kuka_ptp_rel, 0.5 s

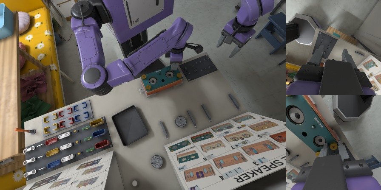R joints 84 25 95 117 -55 -116 -103, 363 -5 82, 0 0 -100, -81 59 0, 33. L joints 129 48 55 111 84 93 -62, 466 198 141, 0 0 -100, 100 5 0, 63. Torso joints 635. Base. Camera 643 -291 685, -36 11 -93, 54 83 -11

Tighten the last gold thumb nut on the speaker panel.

R: PTP_REL {A1 0.20, A2 -0.03, A3 -0.07, A4 -0.02, A5 0.05, A6 0.12, A7 -1.63}
R: GRIP(1.2)
L: PTP_REL {A1 0.13, A2 0.03, A3 0.03, A4 -0.03, A5 0.05, A6 0.15, A7 -0.13}
SET_torso({t1 -1.2})
